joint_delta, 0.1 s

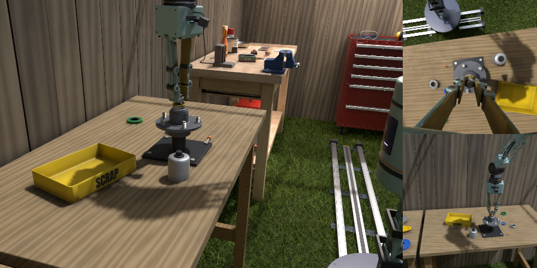R joints -19 41 101 0 38 36, 769 258 190, 0 0 -100, 29 96 0, 29. Torso joints 229. Base. Camera 423 1234 460, 25 -90 -36, -96 -28 3

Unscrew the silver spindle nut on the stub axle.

R500500500500500289472 B500500500
